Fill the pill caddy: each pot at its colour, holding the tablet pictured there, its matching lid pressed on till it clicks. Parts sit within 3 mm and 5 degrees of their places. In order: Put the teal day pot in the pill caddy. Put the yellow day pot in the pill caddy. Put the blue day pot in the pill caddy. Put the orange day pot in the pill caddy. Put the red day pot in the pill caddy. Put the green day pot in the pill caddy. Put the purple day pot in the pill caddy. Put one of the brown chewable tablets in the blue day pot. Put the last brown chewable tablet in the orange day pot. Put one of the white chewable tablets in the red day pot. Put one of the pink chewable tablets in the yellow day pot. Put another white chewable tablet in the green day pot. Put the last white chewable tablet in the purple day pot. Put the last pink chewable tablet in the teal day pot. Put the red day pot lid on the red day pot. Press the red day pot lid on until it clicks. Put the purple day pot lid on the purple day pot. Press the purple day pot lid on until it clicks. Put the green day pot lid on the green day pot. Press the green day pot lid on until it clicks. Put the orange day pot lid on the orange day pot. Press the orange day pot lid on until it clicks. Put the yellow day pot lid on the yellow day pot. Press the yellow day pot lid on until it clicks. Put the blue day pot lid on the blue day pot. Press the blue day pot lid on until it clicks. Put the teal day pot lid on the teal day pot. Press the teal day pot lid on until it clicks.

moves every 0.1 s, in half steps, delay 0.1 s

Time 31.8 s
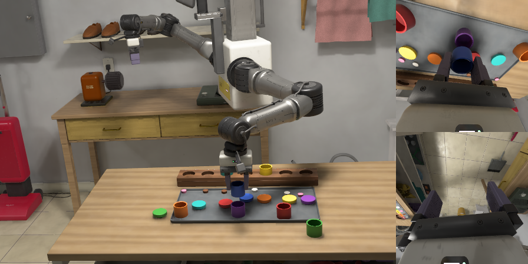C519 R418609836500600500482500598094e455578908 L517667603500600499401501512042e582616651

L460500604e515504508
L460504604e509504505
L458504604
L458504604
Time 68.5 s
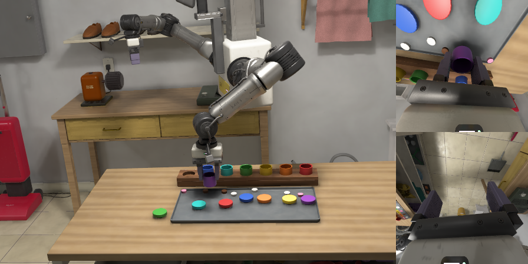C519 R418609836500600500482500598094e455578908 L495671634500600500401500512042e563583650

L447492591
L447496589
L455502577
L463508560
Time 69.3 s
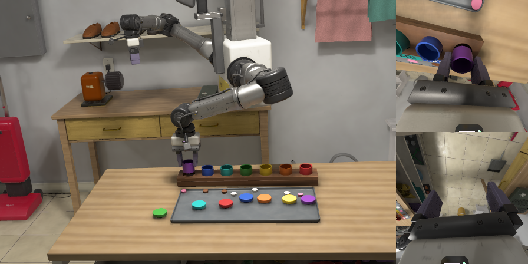C519 R418609837500600500482500598094e455578908 L478672663500600500401500512042e554601643

hold
hold
L502506498
L502514498
L500518500
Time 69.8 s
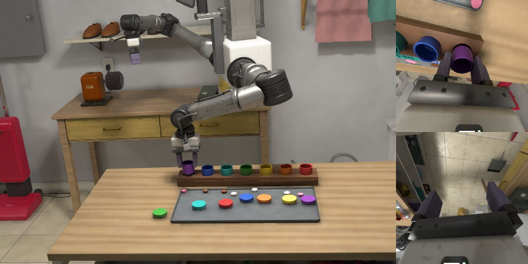C519 R418609836500600500482500598094e455578908 L478673663500600500401500512042e554602643

L498516502
L500514500
L500512500500500502510
L500508500500500500506
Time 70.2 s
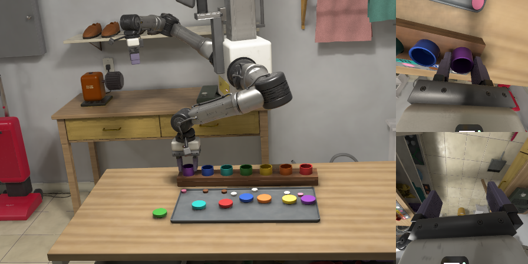C519 R418609837500600500482500598094e455578908 L478676663500600500401500512042e553604643

hold
L500500500500500500500
hold
hold
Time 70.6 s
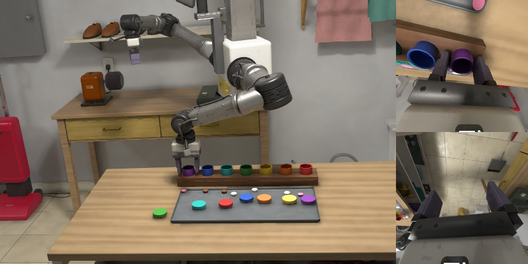C519 R418609837500600500482500598094e455578908 L478677663500600500401500512052e553605643

hold
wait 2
L500490500
L502478498
L505468491
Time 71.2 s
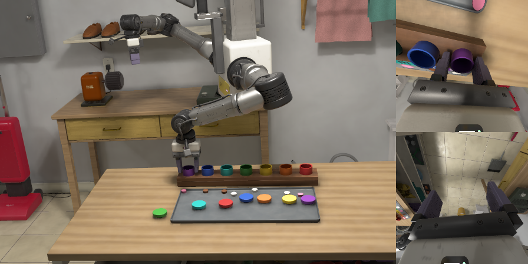C519 R418609837500600500482500598094e455578908 L478677663500600500401500512048e553604643

L510468479500500500481
L521484458
L532506435
L539524420
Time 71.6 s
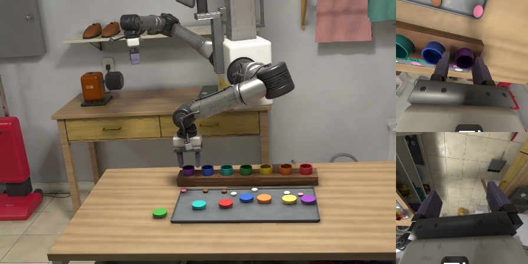C519 R418609837500600500482500598094e455578908 L481671658500600500401500512048e556595645

L544534417
L539538424
L531536439
L519530462
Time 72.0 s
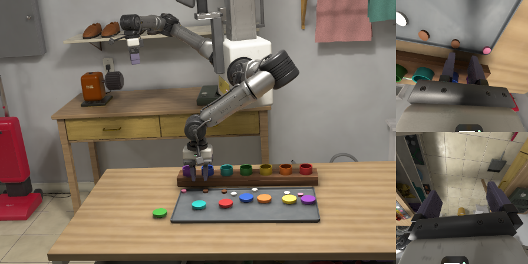C519 R418609836500600500482500598094e455578908 L489678641500600500401500512029e559589647

L510522481
L505512495
hold
hold
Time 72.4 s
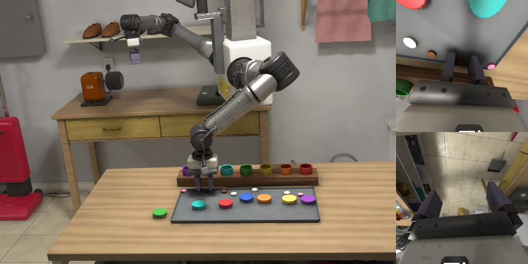C519 R418609837500600500482500598094e455578908 L492683636500600500401500512029e559590646

hold
L498510500500500500495
L498518500
L500520500
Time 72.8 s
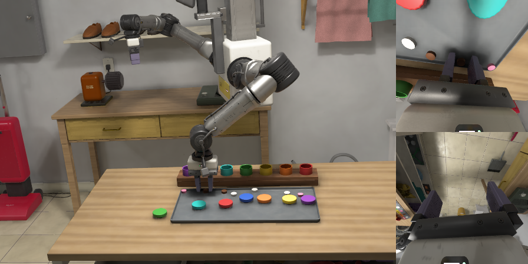C519 R418609836500600500482500598094e455578908 L492684636500600500401500512029e558591646

L500516500
L500508500498500500495
L500502500
hold
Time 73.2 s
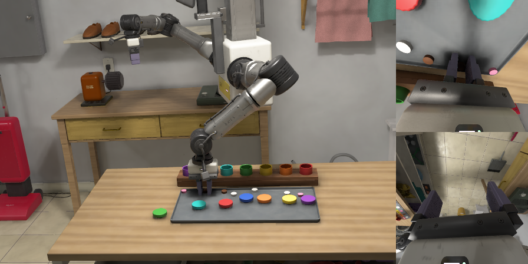C519 R418609836500600500482500598094e455578908 L492687636500600499401500512019e558593646

L500500500500500500495
hold
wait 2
L500490500502500500495
L500478502
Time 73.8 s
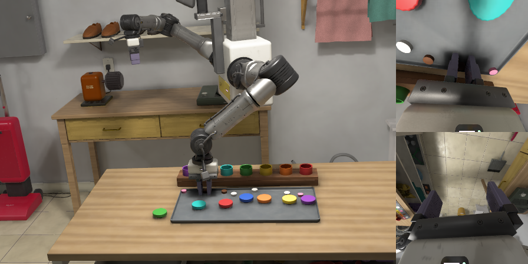C519 R418609836500600500482500598094e455578908 L492687636500600499401500512018e558593646

L501458510
L503444525
L506440551
L510448572
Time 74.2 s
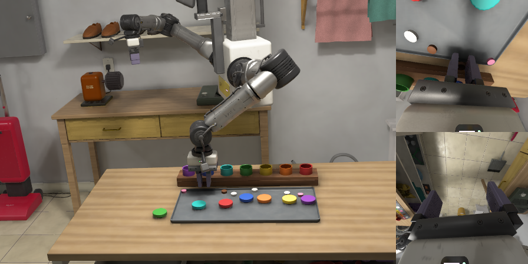C519 R418609836500600500482500598094e455578908 L492679638500600500401500512017e560587648

L511462578
L508478569
L505494547
L503506527
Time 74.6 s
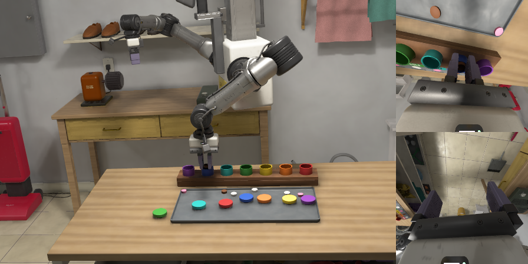C519 R418609837500600500482500598094e455578908 L494670653500600500401500512017e562578651

L501506512
hold
hold
hold
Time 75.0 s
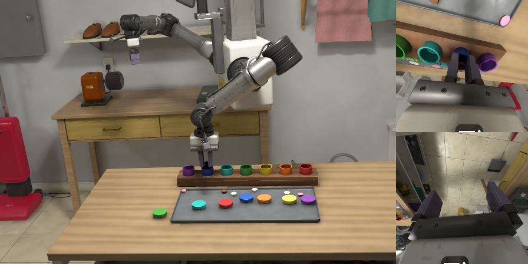C519 R418609836500600500482500598094e455578908 L494671657500600500401500512017e562578651

L502508498
L502516500
L502516500
L500512500500498500510
L500506500500500500506
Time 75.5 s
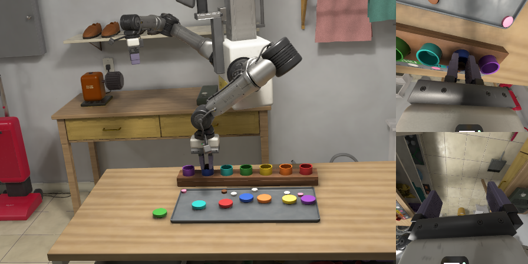C519 R418609836500600500482500598094e455578908 L495673657500600500401500512017e561579651

hold
hold
hold
hold
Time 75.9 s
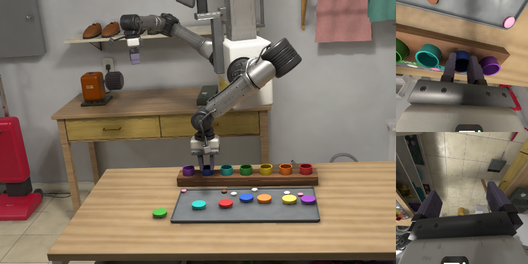C519 R418609836500600500482500598094e455578908 L495674657500600500401500512027e561580650

hold
hold
hold
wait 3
L500492496500502500500
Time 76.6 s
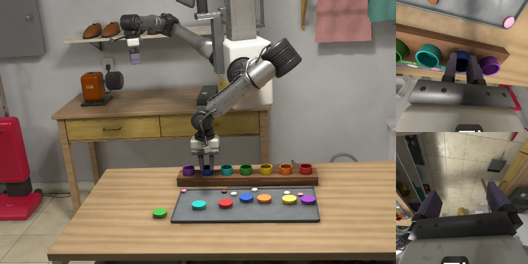C519 R418609836500600500482500598094e455578908 L495674657500600500401500512023e561580650

L505488489500508500506
L516494470498512500500
L524506448500516500500
L534520429500516500500
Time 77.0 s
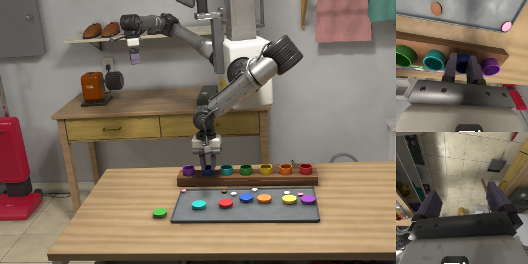C519 R418609836500600500482500598094e455578908 L497673653500600500402500518023e562578651

L539530420500516500500
L539534426500518500500
L531534439500518500500
L519528460498514500500
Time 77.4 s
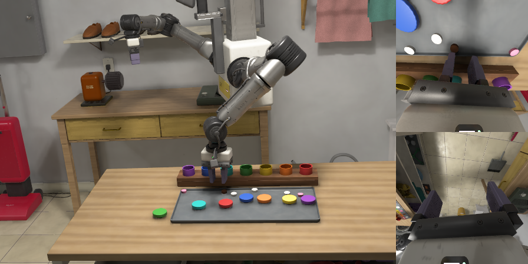C519 R418609836500600500482500598094e455578908 L505679636500600501405500531029e565579652

L510522479498510500500
L503512492
L500504498
hold
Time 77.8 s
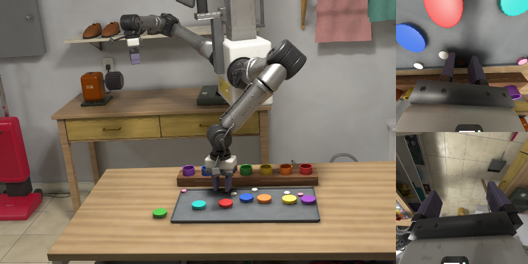C519 R418609836500600500482500598094e455578908 L507683632500600500407500536029e565582651

hold
L502510502500500500495
L502518502
L500520500
L500514500
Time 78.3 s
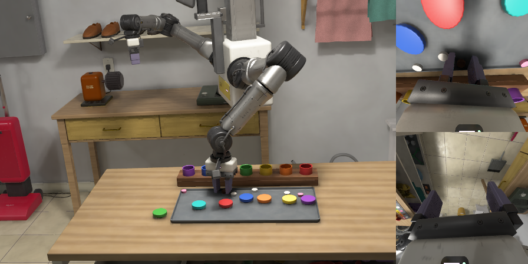C519 R418609837500600500482500598094e455578908 L507685632500600500407500537029e564583650

L500508500
L500502500500500500495
hold
L498500500500500500495
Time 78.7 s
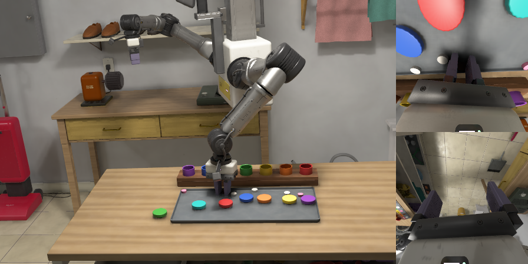C519 R418609836500600500482500598094e455578908 L507687632500600500407500536019e564584649

hold
L500500500
hold
L500500500500500500495
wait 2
L500490500
L502478500
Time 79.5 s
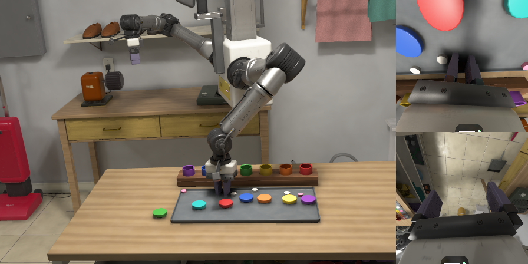C519 R418609836500600500482500598094e455578908 L507687632500600500407500536017e564584649

L512470501
L525468507
L551466514
L574466521
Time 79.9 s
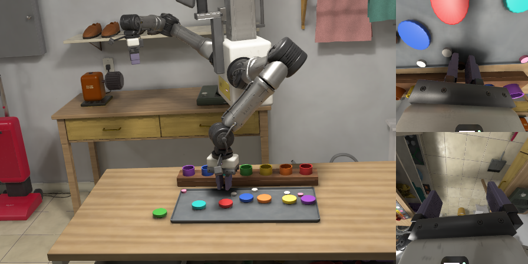C519 R418609836500600500482500598094e455578908 L509681633500600500407500536017e566579652

L592466525
L599468528
L603470528
L603472528
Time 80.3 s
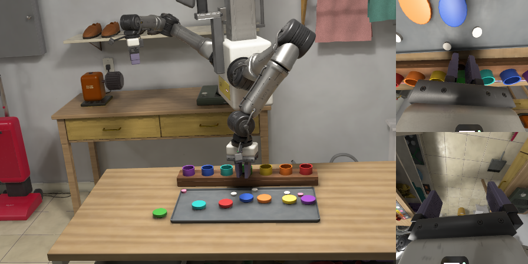C519 R418609836500600500482500598094e455578908 L528674638500600500407500537017e576566663

L603474528
L601478528
L590490525
L574502521
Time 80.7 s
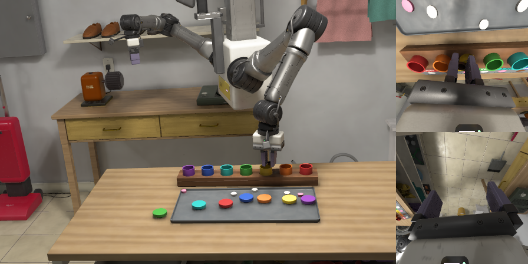C519 R418609836500600500482500598094e455578908 L550668644500600500407500536017e589558677

L547512511
L522518505
hold
L500504500
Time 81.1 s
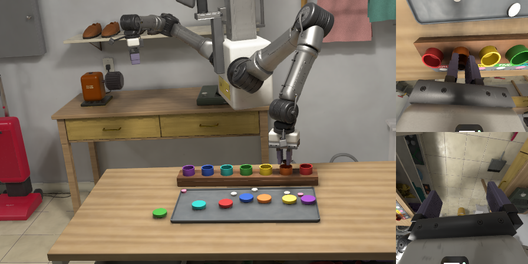C519 R418609837500600500482500598094e455578908 L561670647500600500407500537017e594558682

hold
hold
L500506500
L500514500
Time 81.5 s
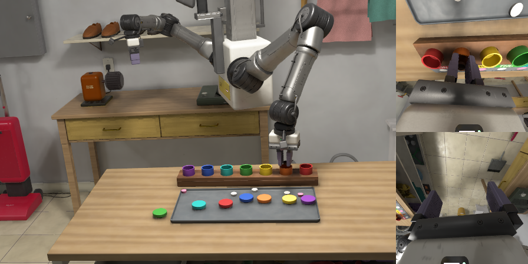C519 R418609836500600500482500598094e455578908 L561671647500600500407500536017e594558682

L500516500
L500512500500502500510
L500506500500500500506
hold
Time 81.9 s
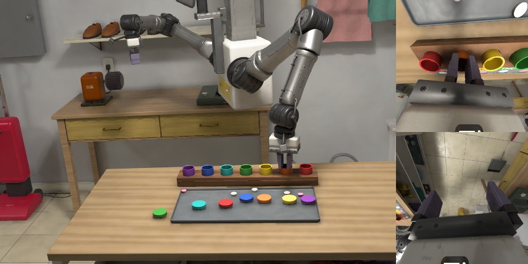C519 R418609836500600500482500598094e455578908 L561674647500600500407500537017e593559680

hold
hold
hold
hold
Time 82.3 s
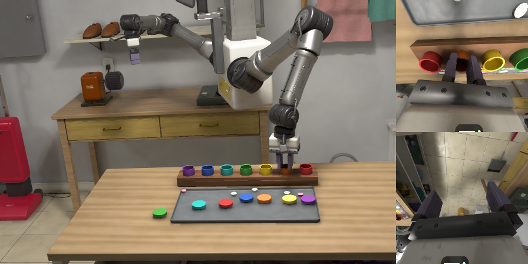C519 R418609836500600500482500598094e455578908 L561674647500600500407500537023e593559679

hold
L498492496
L499488490
L497494471500496500500
L495506453500490500507
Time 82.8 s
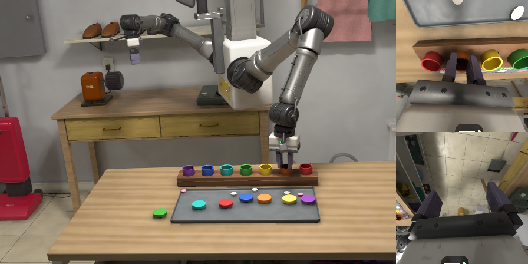C519 R418609837500600500482500598094e455578908 L561672645500600500407500536023e593559680

L492520433500484500500
L491530420500480500500
L492536427500478500500
L495534441498478500500
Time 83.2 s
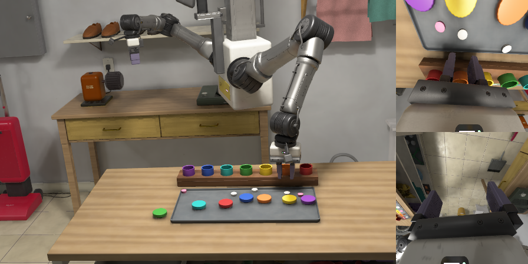C519 R418609836500600500482500598094e455578908 L560677630500600500403500524030e592566673

L496528463498482500500
L498522482500486500500
L501512492
hold
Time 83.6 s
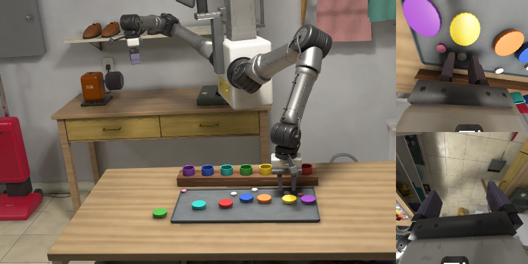C519 R418609836500600500482500598094e455578908 L559683623500600500401500512030e589573666

hold
hold
L500508500498500500494
L500518502
L500520502
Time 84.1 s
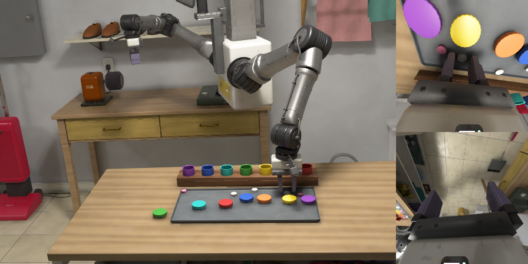C519 R418609836500600500482500598094e455578908 L559683623500600500401500512030e588573665

L500514500
L500508500500500500495
hold
hold
